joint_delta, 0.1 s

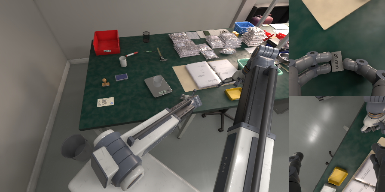R joints -8 103 218 0 -103 -68, 667 -88 280, 0 0 -100, 25 97 0, 126, tips 0 -75 146, 12 74 147, -12 74 147. L joints -13 70 141 -35 -41 130, 710 116 7, 59 25 -77, 18 -97 -18, 18, tips 0 18 130, 12 -17 130, -12 -17 130. Torso joints 635. Camera 22 43 838, 49 35 -79, 58 -81 0

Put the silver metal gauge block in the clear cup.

L500499500500501501494t500498500i500504501m500504500
